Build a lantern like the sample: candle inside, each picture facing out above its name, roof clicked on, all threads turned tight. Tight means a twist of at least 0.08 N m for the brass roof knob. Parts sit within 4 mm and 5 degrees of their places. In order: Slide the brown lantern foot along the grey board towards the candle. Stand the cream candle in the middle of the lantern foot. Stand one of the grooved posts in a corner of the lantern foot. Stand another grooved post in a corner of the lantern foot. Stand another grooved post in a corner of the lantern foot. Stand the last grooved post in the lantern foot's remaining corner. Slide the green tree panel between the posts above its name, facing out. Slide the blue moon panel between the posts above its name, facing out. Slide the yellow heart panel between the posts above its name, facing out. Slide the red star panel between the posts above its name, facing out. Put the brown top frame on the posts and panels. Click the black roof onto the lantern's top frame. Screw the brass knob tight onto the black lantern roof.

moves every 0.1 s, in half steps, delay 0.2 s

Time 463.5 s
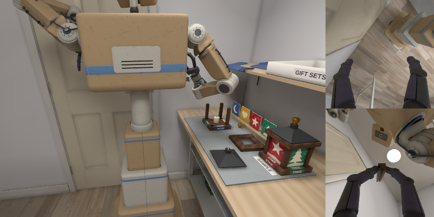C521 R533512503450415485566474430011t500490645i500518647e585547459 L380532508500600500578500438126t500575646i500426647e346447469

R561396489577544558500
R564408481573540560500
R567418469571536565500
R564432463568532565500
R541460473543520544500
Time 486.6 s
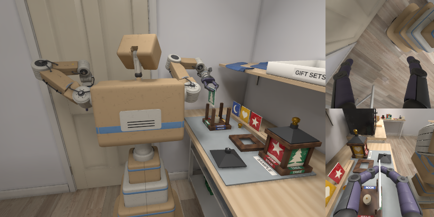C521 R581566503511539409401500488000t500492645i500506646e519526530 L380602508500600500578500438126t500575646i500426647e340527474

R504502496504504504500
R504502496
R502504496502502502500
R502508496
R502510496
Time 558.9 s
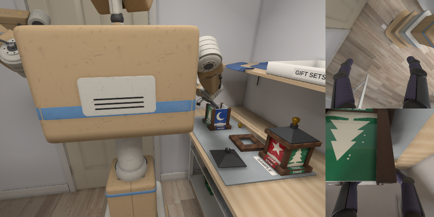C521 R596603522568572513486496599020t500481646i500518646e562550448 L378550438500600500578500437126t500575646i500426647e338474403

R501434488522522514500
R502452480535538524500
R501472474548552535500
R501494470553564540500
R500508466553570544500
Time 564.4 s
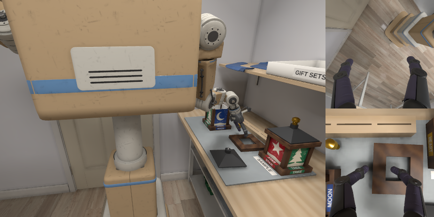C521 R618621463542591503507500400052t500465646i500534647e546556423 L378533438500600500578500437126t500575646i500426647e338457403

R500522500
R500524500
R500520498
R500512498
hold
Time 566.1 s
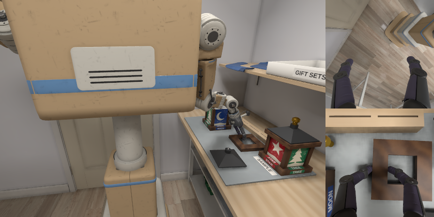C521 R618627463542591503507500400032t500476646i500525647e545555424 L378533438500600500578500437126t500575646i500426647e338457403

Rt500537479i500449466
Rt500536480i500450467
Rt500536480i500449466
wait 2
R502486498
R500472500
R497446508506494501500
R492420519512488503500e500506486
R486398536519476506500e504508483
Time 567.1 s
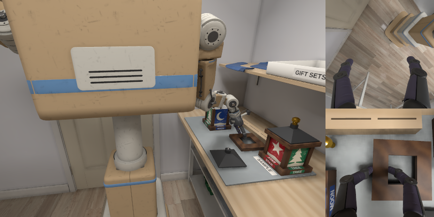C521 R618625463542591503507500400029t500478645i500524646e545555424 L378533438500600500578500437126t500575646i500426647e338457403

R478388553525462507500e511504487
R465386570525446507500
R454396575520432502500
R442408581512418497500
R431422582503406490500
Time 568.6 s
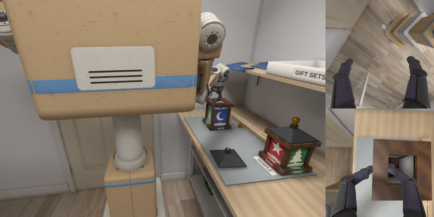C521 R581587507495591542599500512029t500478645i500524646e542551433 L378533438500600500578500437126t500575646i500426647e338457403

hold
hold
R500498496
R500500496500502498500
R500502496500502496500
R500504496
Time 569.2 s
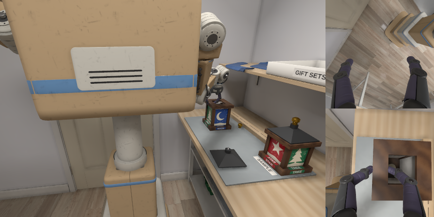C521 R581589507495590542599500512029t500478645i500524646e541551433 L378533438500600500578500437126t500575646i500426647e338457403

R500506496502500496500
R500506498
R500506498
R500508498
R500508498
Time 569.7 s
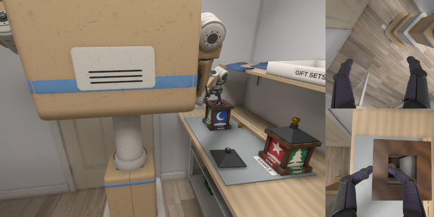C521 R580591507498590542599497511029t500478645i500524646e540552431 L378533438500600500578500437126t500575646i500426647e338457403

R500506498
R500506498
R500506498
R500504498
Rt500535482
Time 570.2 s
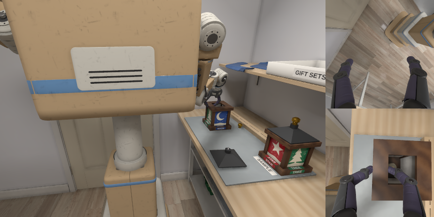C521 R580593507498590543599497511029t500478645i500524646e539552432 L378533438500600500578500437126t500575646i500426647e338457403

R502496498
hold
hold
R500498498
hold
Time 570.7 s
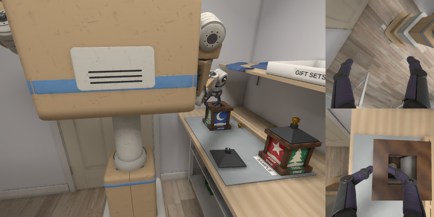C521 R580594507498590543599497511029t500478645i500524646e539552432 L378533438500600500578500437126t500575646i500426647e338457403

hold
Rt500519493i500470488
Rt500499500i500499500
Rt500498500i500502500
Rt500496500i500503500
Rt500491500i500508500
Rt500490501i500509500
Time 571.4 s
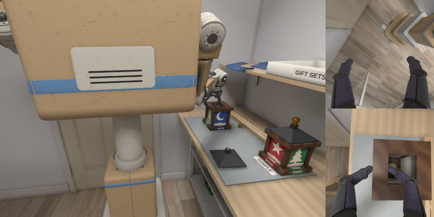C521 R580594507498590543599497511035t500475645i500527646e539552432 L378533438500600500578500437126t500575646i500426647e338457403

Ri500506500
Ri500502500
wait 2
R502486498t500504499i500494499
R502472496t500516496i500476494
R502458486500500498500t500506499i500492499
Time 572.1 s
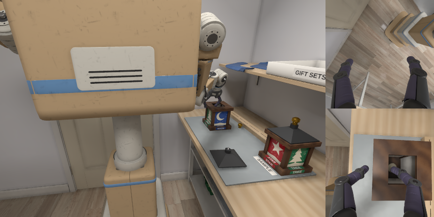C521 R580594507498590543599497511053t500465646i500535646e539552432 L378533438500600500578500437126t500575646i500426647e338457403

R503452470497496492500t500517496i500477493
R505466437494490483500t500493502i500511503
R506488409489484475500
R505518385483478472500t500489503
R506542369476474468500
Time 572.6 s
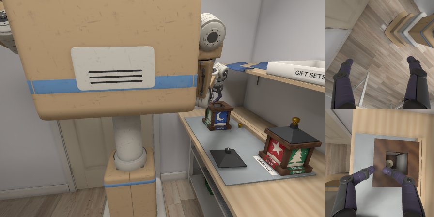C521 R581585503501591542599493513017t500481643i500514642e544555425 L378533438500600500578500437126t500575646i500426647e338457403

R505556363473472471500
R505558363469472477500
R503554365464472482500
R499548365460470484500
R497540362458472488500
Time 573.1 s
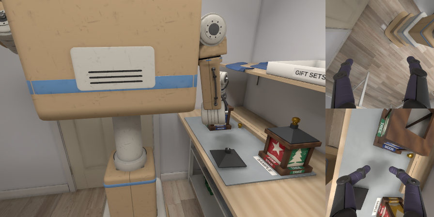C521 R583594472518595527589473536045t500469646i500530646e550561394 L378532438500600500578500437126t500575646i500426647e338457403

R491532362457474495500
R486522369456478499500
R480516375456482501500
R483516399462488502500
R486520431472494503500
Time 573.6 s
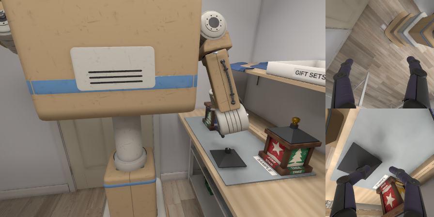C521 R582605436525597499574482565045t500469646i500531646e557555369 L378533438500600500578500437126t500575646i500426647e338457403

R492522463484496502500
R496518484
R500510496498500502500
hold
hold
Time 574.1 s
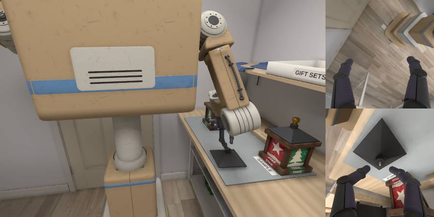C521 R578610417526594477567499574045t500469646i500531646e559551363 L378533438500600500578500437126t500575646i500426647e338457404

hold
R500506498
R500516498
R502524500
R502528500
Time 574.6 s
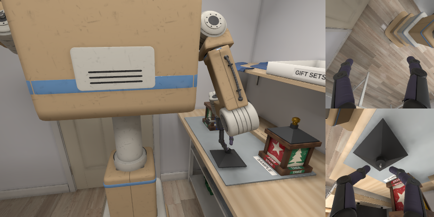C521 R578612416525594477568501574045t500469646i500531646e558552363 L378533438500600500578500437126t500575646i500426647e338457404

R500524500
R500514498
hold
R502500498
hold
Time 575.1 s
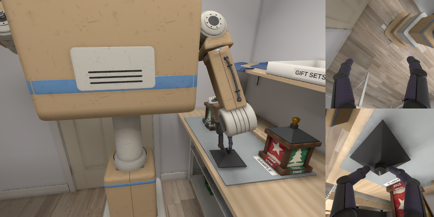C521 R578618417525594477568501574045t500469646i500531646e557553364 L378533438500600500578500437126t500575646i500426647e338457404

hold
Rt500505500i500495500
hold
Rt500505500i500495500
Rt500505500i500495500
Rt500505500i500495500
Rt500505500i500495500
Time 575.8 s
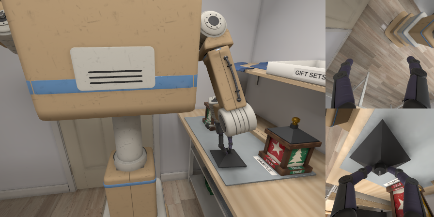C521 R578618417525594477568500574036t500474646i500526646e557553364 L378533438500600500578500437126t500575646i500426647e338457404

Rt500505500i500495500
Rt500500499i500494500
Rt500500499
Ri500493499
Ri500493499
Rt500501500i500493499
Ri500493499
Rt500501500i500492499
hold
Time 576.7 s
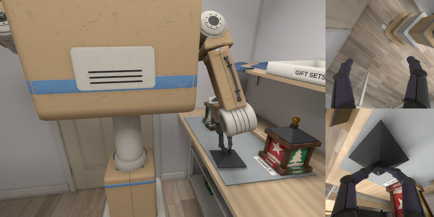C521 R578617417525594477568500574029t500476646i500522648e557553364 L378533438500600500578500437126t500575646i500426647e338457404

R500502496500502500500i500492499
Ri500491499
hold
Ri500490498
R500502496i500490498
hold
Ri500490498
hold
Ri500489498
Ri500494498
Rt500517494i500473488
Rt500531486i500455472
Rt500540477i500446458
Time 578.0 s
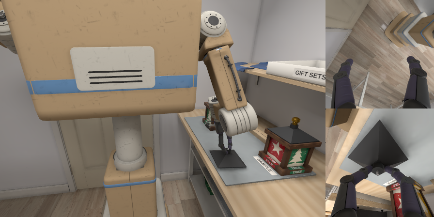C521 R578617417525594477568499573028t500475647i500520649e558552364 L378533438500600500578500437126t500575646i500426647e338457403

Rt500538478i500450461
hold
Rt500537479
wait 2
R502490498
R504476502500498500500
R514460517506494499500
R526452537514490496500
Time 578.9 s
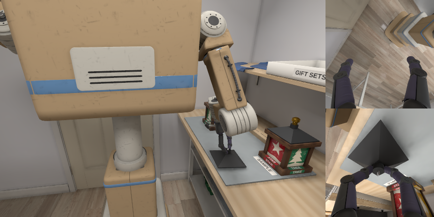C521 R578617417525594477568500573020t500478645i500515646e557552363 L378533438500600500578500437126t500575646i500426647e338457404

R542450568520482496500
R554450593525476493500
R560446608527474491500
R556440611525472491500
R548430611525468491500
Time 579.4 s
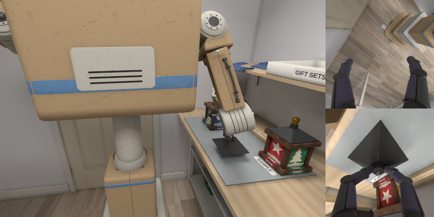C521 R586606430530595493559488580020t500478645i500515646e558554368 L378533438500600500578500437126t500575646i500426647e338457404

R540422610523464489500
R530416611519456486500
R523416614510446483500
R513424619502434480500
R503432622494422479500
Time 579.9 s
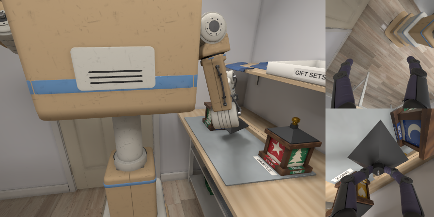C521 R597590457534592519535469588020t500478645i500515646e557559388 L378533438500600500578500437126t500575646i500426647e338457403

R493446623483412476500
R487458624473406475500
R480476613466408480500
R476490597464416486500
R479510567471440493500
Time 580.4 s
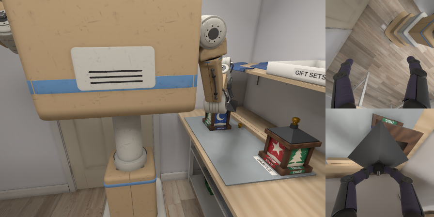C521 R599574489531588536468474591020t500478645i500515646e558555417 L378533438500600500578500437126t500575646i500426647e338457403

R484520540479462496500
R490524515490482499500
R496518500
R500508496500498500500
hold
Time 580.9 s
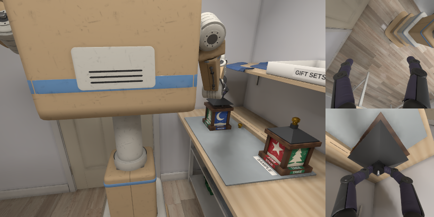C521 R594576509521594527422499563020t500478645i500515646e559546434 L378532438500600500578500437126t500575646i500426647e338457403

hold
hold
R498498498
R496498498502498502500
R496500498
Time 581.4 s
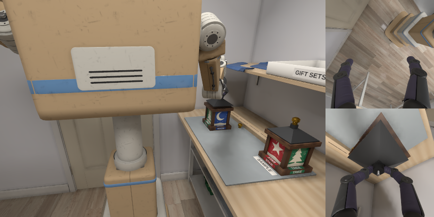C521 R594578509521594527421500562020t500478645i500515646e559547434 L378533438500600500578500437126t500575646i500426647e338457403

R498502498500498502500
R498504498
R500506498
R500506498
R500506498
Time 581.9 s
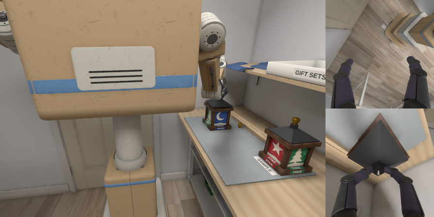C521 R593579509519594528421498561020t500478645i500515646e558547434 L378532438500600500578500437126t500575646i500426647e338457403

R500506498
R500504496
R500496498
R500496498
hold
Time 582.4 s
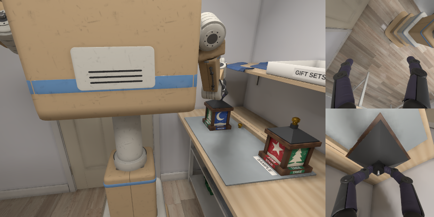C521 R593580509519594528421498561020t500478645i500515646e558547433 L378532438500600500578500437126t500575646i500426647e338457403

hold
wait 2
R500500498
R500506498
R500512496
R500518496
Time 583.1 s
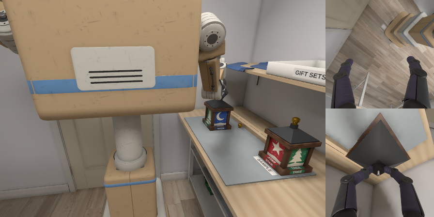C521 R593580509519594528421498561020t500478645i500515646e558547433 L378532438500600500578500437126t500575646i500426647e338457403

R500524498
R500526498
R500526498
hold
hold
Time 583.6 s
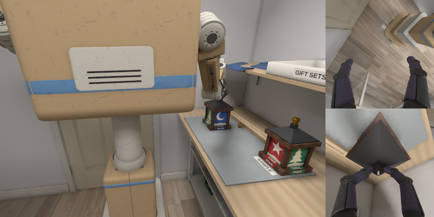C521 R593581509520594529421498561020t500478645i500515646e559547433 L377533438500600500578500437126t500575646i500426647e338457404

R502518496
R502510496
R502504498
R500498498
R500496496
hold
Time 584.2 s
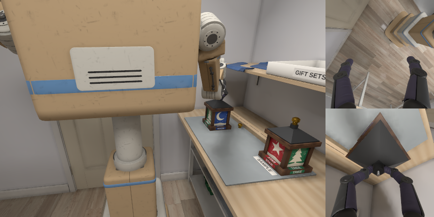C521 R593581509519594528421498561020t500478645i500515646e559547433 L378533438500600500578500437126t500575646i500426647e339457404

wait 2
Rt500529486i500459474
Rt500510497i500484494
Rt500499500i500501500
R500498498t500497500i500503500
Rt500496500i500504500
Rt500490500i500515500
